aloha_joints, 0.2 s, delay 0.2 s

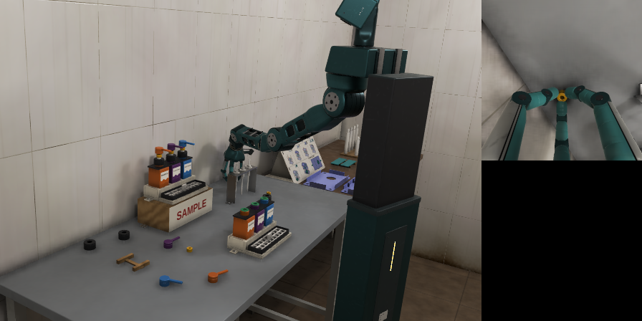R joints 4 50 39 -22 -51 -141, 704 -72 18, 9 3 -100, -83 56 -6, 14, tips 0 -15 152, 13 8 152, -14 8 152. Torso joints 687. Base. Camera -895 1267 702, 73 -63 -28, -64 -76 6
[0.072, 0.879, 0.684, -0.382, -0.892, -2.461, 0.10, 0.000, -0.015, 0.152, 0.013, 0.008, 0.152, -0.014, 0.008, 0.152, 0.687, 0.000, 0.000, 0.000]

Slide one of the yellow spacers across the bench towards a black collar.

[0.162, 0.701, 1.066, -0.304, -1.070, -2.590, 0.00, 0.000, -0.013, 0.151, 0.010, 0.006, 0.150, -0.011, 0.006, 0.150, 0.687, 0.000, 0.000, 0.000]
